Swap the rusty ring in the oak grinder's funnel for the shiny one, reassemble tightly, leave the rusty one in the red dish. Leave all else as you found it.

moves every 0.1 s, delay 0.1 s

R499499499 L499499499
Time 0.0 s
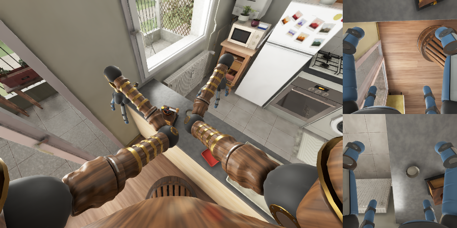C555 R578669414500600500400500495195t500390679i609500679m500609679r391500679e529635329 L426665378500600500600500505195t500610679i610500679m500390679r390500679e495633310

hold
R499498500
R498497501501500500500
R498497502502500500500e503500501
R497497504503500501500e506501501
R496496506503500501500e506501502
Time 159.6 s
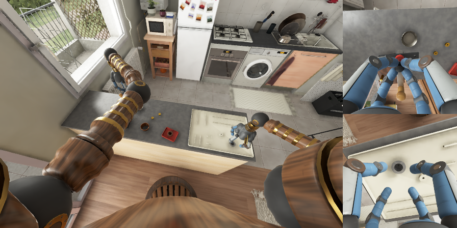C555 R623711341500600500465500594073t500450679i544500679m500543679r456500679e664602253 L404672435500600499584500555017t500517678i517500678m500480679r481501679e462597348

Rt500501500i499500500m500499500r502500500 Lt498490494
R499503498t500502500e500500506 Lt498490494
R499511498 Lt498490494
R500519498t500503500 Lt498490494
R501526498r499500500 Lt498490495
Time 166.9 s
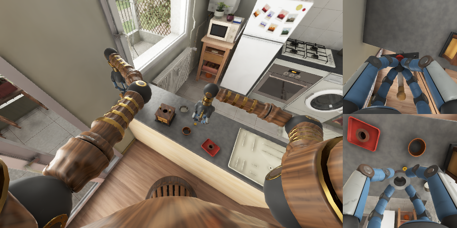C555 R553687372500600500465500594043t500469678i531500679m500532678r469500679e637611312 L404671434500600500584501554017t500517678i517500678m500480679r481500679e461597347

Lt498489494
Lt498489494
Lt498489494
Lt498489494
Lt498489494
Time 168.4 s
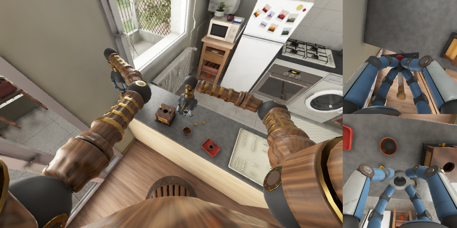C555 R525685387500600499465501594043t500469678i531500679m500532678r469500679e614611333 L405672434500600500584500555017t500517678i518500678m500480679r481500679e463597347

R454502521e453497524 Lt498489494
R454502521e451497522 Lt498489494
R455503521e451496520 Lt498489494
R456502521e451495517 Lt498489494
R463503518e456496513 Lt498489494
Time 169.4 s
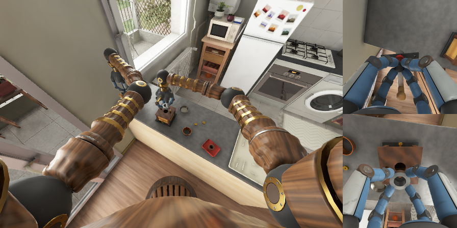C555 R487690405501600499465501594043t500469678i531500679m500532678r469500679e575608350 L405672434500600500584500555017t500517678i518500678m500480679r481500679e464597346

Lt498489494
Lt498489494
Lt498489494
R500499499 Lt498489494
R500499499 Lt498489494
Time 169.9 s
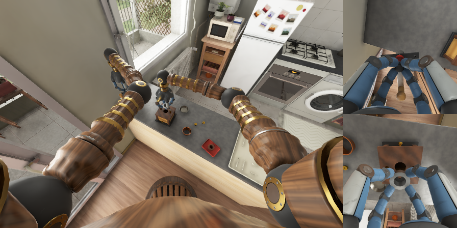C555 R487690405500600500465500594043t500469678i531500679m500532678r469500679e575608350 L405672434500600499584500555017t500517678i518500678m500480679r481500679e464597347

Lt498489494
R500498499 Lt498489494
Lt498489494
R500500498 Lt498489494
R500507498 L500498498t498489494
R500515499 Lt498489494
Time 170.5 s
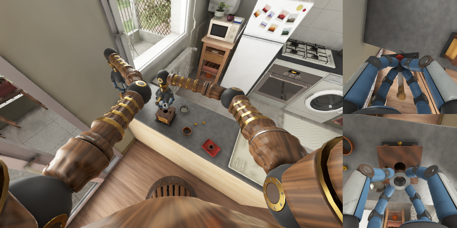C555 R487691406500600500465500594043t500469678i531500679m500532678r469500679e575608350 L405672434500600499584500555017t500517678i518500678m500480679r481500679e464597347

R501519499i485501493r515500493 Lt498489494
R501521498 Lt498489494
R500518498 Lt498489494
R500514498 Lt498489494
R501507498 Lt498489494
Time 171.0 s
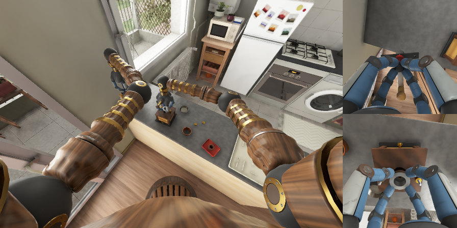C555 R487702406500600500465500594043t500469678i531500679m500532678r468500679e572613347 L405672434500600499584500555017t500517678i518500678m500480679r481500679e464597347

Lt498489494
R501498499 Lt498489494
Lt498489494
R500499499 Lt498489494
R500501499 Lt498489494
R500502498 Lt498489494
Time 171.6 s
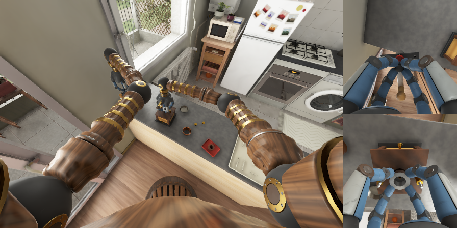C555 R487703406500600500465500594043t500469678i531500679m500532678r468500679e572614347 L405672434500600499584500555017t500517678i518500678m500480679r481500679e464597347

R501503498e495498502 Lt498489494
R501503498 Lt498489494i483497490
R501502499 Lt498489494
R500502498 Lt498489494
Lt498489494
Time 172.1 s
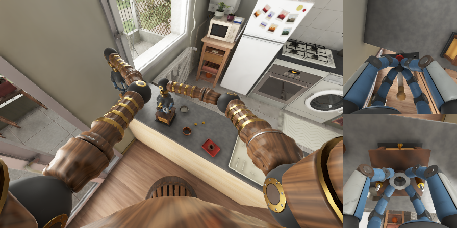C555 R487706406500600500465500594043t500469678i531500679m500532678r468500679e572614347 L405672434500600499584500555017t500517678i517500678m500480679r481500679e464597347

Lt498489494
Lt498489494
Lt498489494
R501499499 Lt498489494
R501500499 Lt498489494
R500501499 Lt498489494
R500502498 Lt498489494
R501502498 Lt498489494
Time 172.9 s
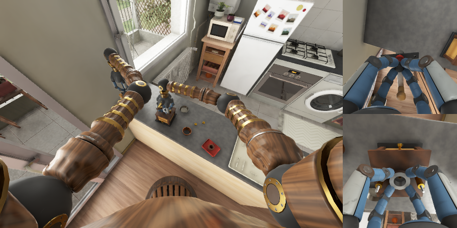C555 R487707406500600500465500594043t500469678i531500679m500532678r468500679e571615347 L405672434500600499584500555017t500517678i517500678m500480679r481500679e464597347

Ri486500494m500486494r516500493 Lt498489494
Lt498489494
Lt498489494
Lt498489494
R500499499t500507497i489501495m499489495r512500495 Lt498489494
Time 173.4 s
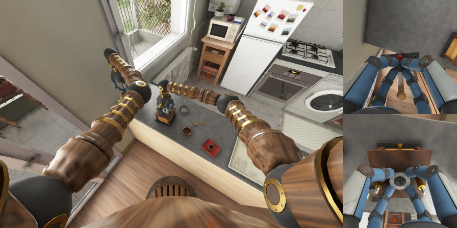C555 R487707406500600500465500594043t500469678i531500679m501532678r469500679e571615347 L405672434500600499584500555017t500517678i517500678m500480679r481500679e464597347

Rt500502499i496500499m500496499r504500499 Lt498489494
Rt500499500i501500500m500501500r499500500 Lt498489494
Rt500499500i501500500m500501500 Lt498489494
Rt500498500i502500500m500502500r498500500 Lt498489494
Rt500498500i502500500m500502500r498500500 Lt498489494
Rt500495500i507500500m500505500r493500500 Lt498489494
Rt500494500i509500500m500506500r491500500 Lt498489494
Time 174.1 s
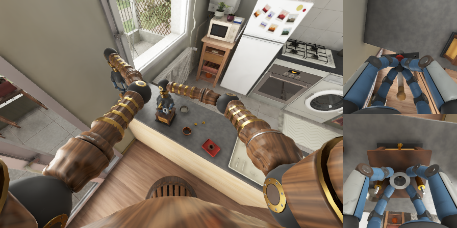C555 R487707406500600500465500594049t500466679i533500679m501534679r466500679e571615347 L405672434500600499584500555017t500517678i517500678m500480679r481500679e464597347

Rt500495500i507500500m499505500r493500500 Lt498489494
Ri503500500r497500500 Lt498489494
Lt498489494
Lt498489494
Lt498489494
Lt498489494i483496491
Lt498489494
R501498498t500497500i502500500m500503500r498500500 Lt498489494
R501490498t500492500i508500500m500508500r492500500 Lt498489494
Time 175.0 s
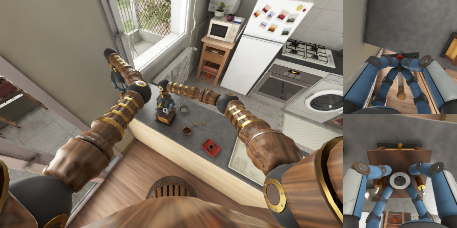C555 R487707406500600500465500594062t500459679i541500679m500541679r459500679e571615347 L405672434500600499584500555017t500517678i518500678m500480679r481500679e464597347

R501479499t500487500i513500500m500513500r487500500 Lt498489494
R501469498 Lt498489494
R504465496e507485507 Lt498489494
R515472486 Lt498489494
R529483475 Lt498489494
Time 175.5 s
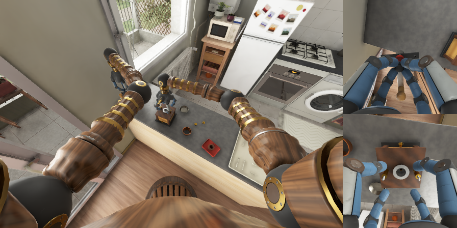C555 R488694405500600500465500594087t500446679i554500679m500553679r446500679e575611348 L405672434500600499584500555017t500517678i518500678m500480679r481500679e464597347

R537492468 Lt498489494
R539498467e541507483 Lt498489494
R539504467e539508481 Lt498489494
R538509467e536510479 Lt498489494
R536517468e533513477 Lt498489494
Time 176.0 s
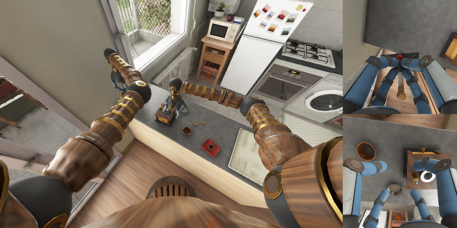C555 R508692388500600501465499594088t500446679i554500679m500554679r446500679e598614341 L404672434500600499584500555017t500517678i518500678m500480679r481500679e463597347

R533523470e529513476 Lt498489494
R531528472 Lt498489494
R530529474 Lt498489494
R528528476 Lt498489494
R524525478 Lt498489494
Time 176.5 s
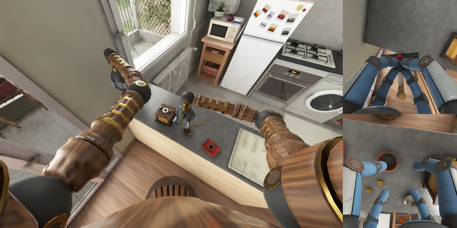C555 R526706374500600500465500594088t500446679i554500679m500554679r446500679e616621326 L404672434500600499584500555017t500517678i518500678m500480679r481500679e463597347

R518519483 Lt498489494
R511512489 Lt498489494
R505505494 Lt498489494
Lt498489494
R499499499 Lt498489494
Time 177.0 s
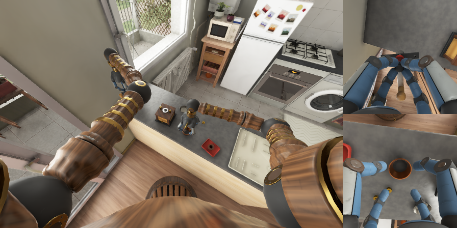C555 R533714368500600500465500594088t500446679i554500679m500554679r446500679e622625317 L404672434500600499584500555017t500517678i518500678m500480679r481500679e463597347

Lt498489494
R500500499 Lt498489494i483497490
R500506499e496500504 Lt498489494
R499513499 Lt498489494r529490481
R498520499 Lt498489494
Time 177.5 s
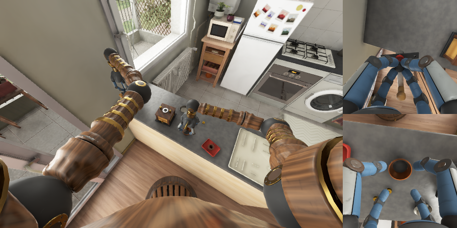C555 R533716368500600500465500594088t500446679i554500679m500554679r446500679e622625317 L404672434500600500584500555017t500517678i517500678m500480679r481500679e463597347

R498525498 Lt498489494
R499523498 Lt498489494
R499519499 Lt498489494
R500516499 Lt498489494
R500514498e494503502 Lt498489494
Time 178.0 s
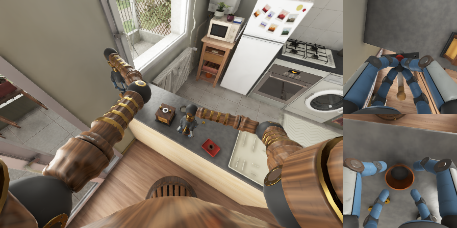C555 R533728368500600499465501594088t500446679i554500679m500554679r446500679e619630315 L404672434500600499584500555017t500517678i517500678m500480679r481500679e463597347

R499508498 Lt498489494
R499502499 Lt498489494
Lt498489494
Lt498489494
Lt498489494
Lt498489494
Rt500504500i495500500m500495500r505500500 Lt498489494
Rt500505500i494500500r506500500 Lt498489494
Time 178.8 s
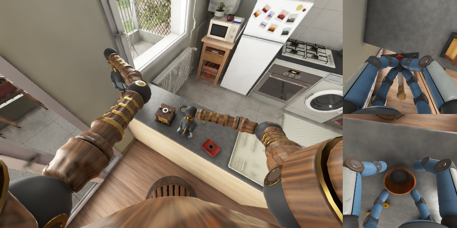C555 R533731368500600500465500594088t500446679i554500679m500554679r446500679e618631315 L404672434500600499584500555017t500517678i517500678m500480679r481500679e463597347

Rt500505500i494500500m500495500 Lt498489494
Rt500505500i494500500m500495500r506500500 Lt498489494
Rt500505500i494500500m500495500r506500500 Lt498489494
Rt500505500i494500500m500495500r506500500 Lt498489494
Rt500502500i498500500m500495500r501500500 Lt498489494
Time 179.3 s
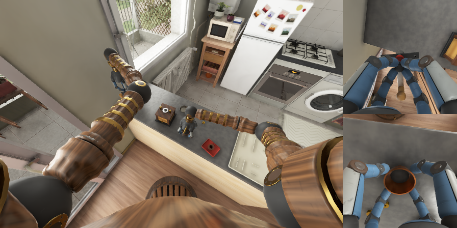C555 R533731368500600500465500594072t500455679i545500679m500546679r454500680e618631315 L404672434500600499584500555017t500517678i517500678m500480679r481500679e463597347

Rt500502499i496500498m500496498r505500498 Lt498489494
Rt500505498i491500497m500492497r510500497 Lt498489494
Rt500509497i487500495m500488495r514500495 Lt498489494
R500495499m500488496 Lt498489494
R500486499 Lt498489494
R499476500 Lt498489494
R496467502 Lt498489494
R490462506 Lt498489494
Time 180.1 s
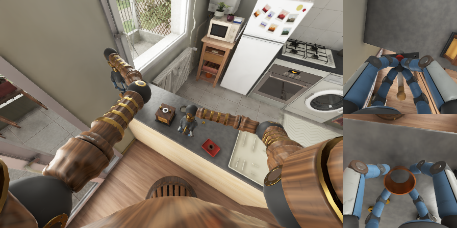C555 R532724368500600500465500594069t500456679i544500679m500544678r455500679e620628316 L404672434500600499584500555017t500517678i517500678m500480679r481500679e463597347

R482460513e488485524 Lt498489494
R476460518e482483529 Lt498489494
R474460520e478483530 Lt498489494
R473461520e477484528 Lt498489494
R473461521e475483528 Lt498489494
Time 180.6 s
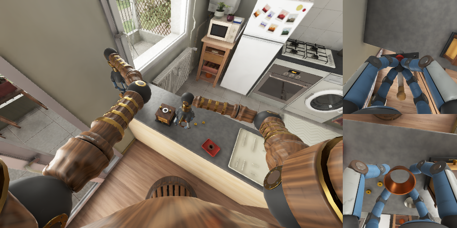C555 R523705376500600500465500594069t500456679i544500679m500544678r455500679e614622327 L404672434500600499584501555017t500517678i517500678m500480679r481500679e463597347

R472465522e472483528 Lt498489494
R468472525e467484527 Lt498489494
R465480528e461486526 Lt498489494
R462488530e456488524 Lt498489494
R461495530e454489522 Lt498489494
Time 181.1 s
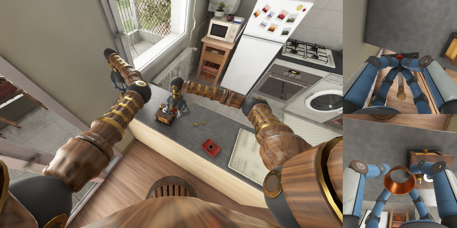C555 R504688391500600499465501594069t500456679i544500679m500544678r455500679e593611344 L404672434500600500584500555017t500517678i517500678m500480679r481500679e463597347

R463498530 Lt498489494
R468500526 Lt498489494
R478503518 Lt498489494
R488504510 Lt498489494
R496502504 Lt498489494
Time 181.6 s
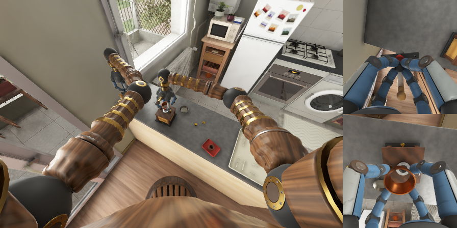C555 R488688404501600499465502594069t500456679i544500679m500544678r455500679e577608349 L405672434500600500584500555017t500517678i517500678m500480679r481500679e464597346

Lt498489494
Lt498489494
Lt498489494
Lt498489494
R500500498 Lt498489494
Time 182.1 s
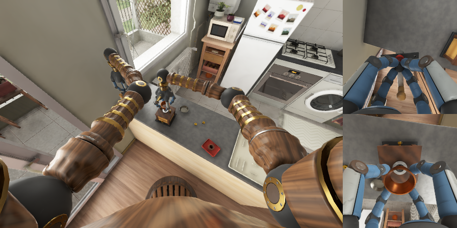C555 R487689406500600500465500594069t500456679i544500679m500544678r455500679e575608350 L405672434500600499584500555017t500517678i517500678m500480679r481500679e463597347

R500508498 Lt498489494
R501518498 Lt498489494
R501522498e491507498 Lt498489494
R501520499 Lt498489494i484496491
R500512499 Lt498489494
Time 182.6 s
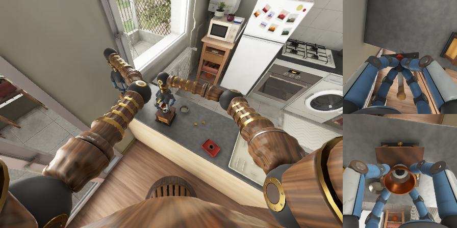C555 R487697406500600500465501594069t500456679i544500679m500544678r455500679e573612348 L405672434500600500584500555017t500517678i517500678m500480679r481500679e464597347

Lt498489494
Lt498489494
Lt498489494
Lt498489494
Lt498489494
R501500499 Lt498489494
R501501498m500489497r513499496 Lt498489494
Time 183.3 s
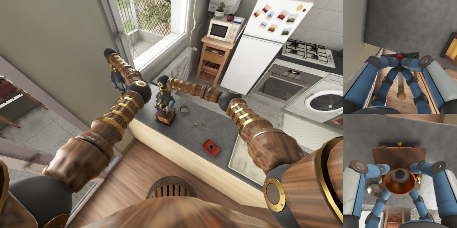C555 R487699406500600500465500594069t500456679i544500679m500544678r455500679e573612348 L405672434500600499584500555017t500517678i517500678m500480679r481500679e464597347

R501502498 Lt498489494
R501503498 Lt498489494
R501503498 Lt498489494
R500503498 Lt498489494
R500503499 Lt498489494
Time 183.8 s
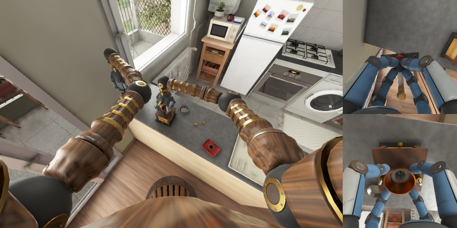C555 R487701406500600500465500594069t500456679i544500679m500544679r455500679e573613348 L405672434500600499584500555017t500517678i517500678m500480679r481500679e464597347

R500504499 Lt498489494
R501504499 Lt498489494
Lt498489494
Lt498489494
Lt498489494
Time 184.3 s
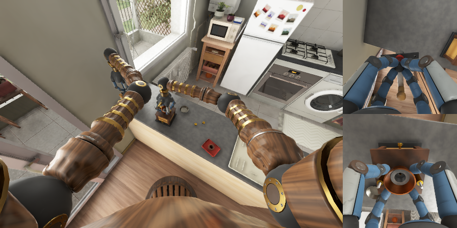C555 R487703406500600500465500594069t500456679i544500679m500544679r455500679e572614347 L405672434500600499584500555017t500517678i517500678m500480679r481500679e464597347

Lt498489494
R500499498t500505498i493500498m500493498r508499498 Lt498489494r530490480
Rt500501500i499500500m500499500r501500500 Lt498489494
Rt500499500i501500500m500501500r499500500 Lt498489494
Rt500498500i501500500m500501500r499500500 Lt498489494
Rt500498500i502500500m500502500r498500500 Lt498489494
Rt500498500i502500500m500502500r498500500 Lt498489494
Rt500493500i508500500m500507500r493500500 Lt498489494
Rm500507500 Lt498489494
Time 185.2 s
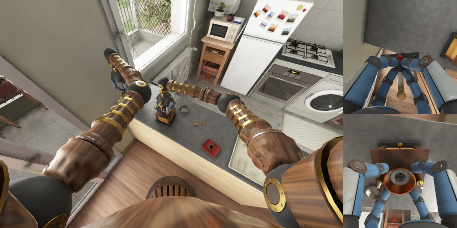C555 R487703406500600500465500594076t500452679i547500679m500547679r452500679e572614347 L405672434500600499584500555017t500517678i517500678m500480679r481500679e464597347

Lt498489494
Lt498489494
Lt498489494
Lt498489494
Lt498489494i484497491
Lt498489494
Lt498489494
R501495499 Lt498489494
R501486499 Lt498489494
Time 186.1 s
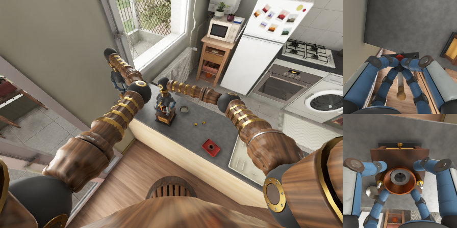C555 R487703406500600500465500594088t500446679i554500679m500554679r446500679e572614347 L405672434500600499584500555017t500517678i517500678m500480679r481500679e464597347

R502476498500502500500 L503498497t498489494
R506471496500508500500e507489505 L509498495500501500500t498489494
R516474494500513500500 L517498493499502500500t498489494
R532486491500516500500 L527498489499503501500t498489494
R543496487499518500500 L537498486499504501500t498489494
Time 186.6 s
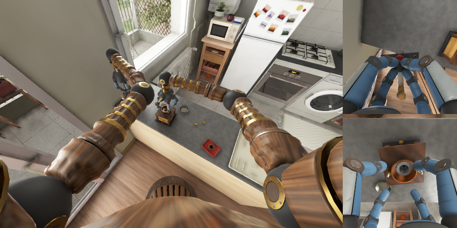C555 R492691404500600501478500598088t500446679i554500679m500554679r446500679e579611348 L410672432500600499585501553017t500517678i518500678m500480679r481500679e468597346

R547500485499519500500e537510484 L545499484499504500500t498489494
R547502486500518500500e536509483 L548498483499505500500t498489494
R544505487500518500500e532512480 L549499482499505500500t498489494e534505483
R541510487499518500500e528514479 L548500482499505500500t498489494e532504482
R539515488499518499500 L547500482499505500500t498489494e529504481
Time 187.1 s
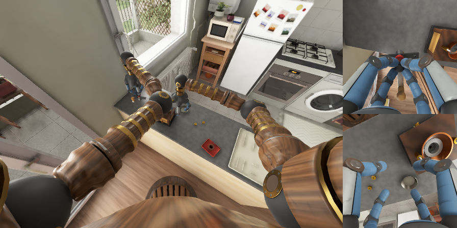C555 R516693398499600500514500599088t500446679i554500679m500554679r446500679e599617338 L434672424499600499589501545017t500517678i517500678m500480679r481500679e487602336

R538520488499518499500 L546500483499505500500t498489494e527503481
R536524488500518499500 L547500483499505500500t498489494e526502481
R536525488500518500500 L547500482499505500500t498489494
R536526489500518500500 L547499482499505500500t498489494
R535526489500518499500 L547499482499505500500t498489494
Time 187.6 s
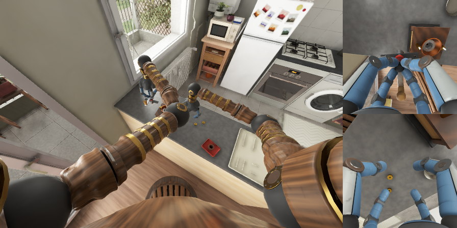C555 R539707392499600500550501587088t500446679i554500679m500554679r446500679e615629319 L463673415498600498594502535017t500517678i517500678m500480679r481500679e508606320

R533524488500517499500e511514476 L546500483499505500500t498489494
R529521490500514499500 L542500485499505500500t498489494
R521515493500511499500 L534499487499504500500t498489494e513497487
R512509495500507500500 L525499490499503500500t498489494e509496492
R505503498 L515499493t498489494
